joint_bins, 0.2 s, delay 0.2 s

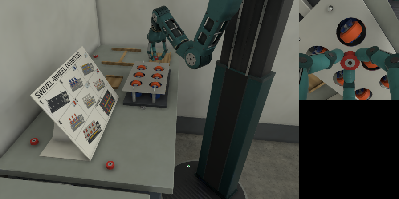R joints 89 12 114 -16 -89 -159, 58 -400 152, 0 1 -100, 42 91 1, 22, tips 0 -18 152, 17 10 151, -17 10 152. Torso joints 811. Base. Camera 805 467 632, -53 -65 -55, -78 63 1

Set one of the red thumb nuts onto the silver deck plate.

137 133 115 133 138 122 12 128 127 128 129 128 128 127 128 128 128 128 128 128
